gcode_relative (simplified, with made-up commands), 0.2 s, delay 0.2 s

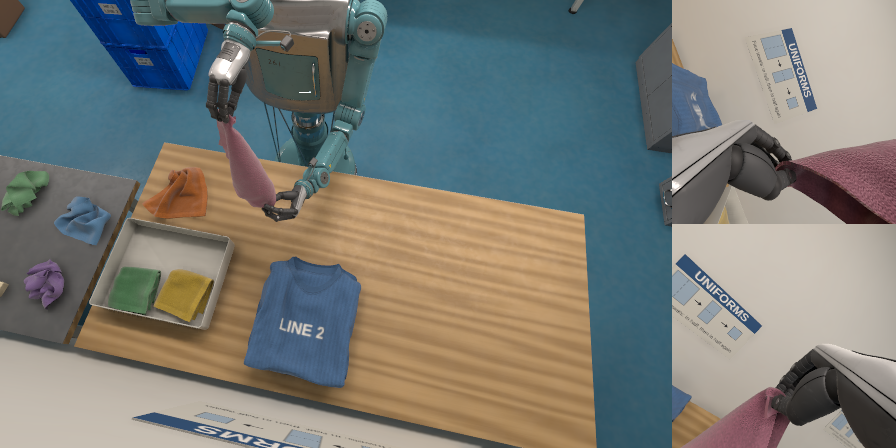R 543 10 1362, 52 -11 -85, 83 -17 53, 1, tips 15 43 122, 19 59 125, 5 59 125. L 602 52 1053, 39 -79 48, -90 -45 0, 0, tips 16 -45 122, 22 -55 124, 3 -53 123. Base. Camera 980 336 1982, -36 -8 -93, -20 98 -1

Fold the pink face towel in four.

T1 G91 G1 X0.2 Y-7.6 Z-2.1 A1.0 B-0.5 C1.0 S0.0
T2 G91 G1 X-0.7 Y1.8 Z2.5 A1.5 B1.0 C0.5 S0.0
T2 M100 (index) -0.2 1.3 -0.1
